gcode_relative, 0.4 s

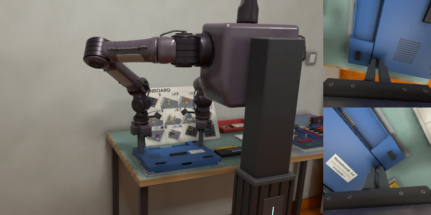R 374 -23 44, 0 -1 -100, 84 -55 1, 7. L 374 274 44, 0 0 -100, -99 -15 0, 7. Base. Camera -911 690 570, 90 -36 -24, -36 -93 2

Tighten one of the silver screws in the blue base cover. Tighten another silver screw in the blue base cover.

T1 G91 G1 X0.0 Y0.0 Z0.0 A0.3 B0.1 C-38.2 S17.0
T2 G91 G1 X0.0 Y0.0 Z0.0 A0.2 B-0.2 C-38.3 S17.1
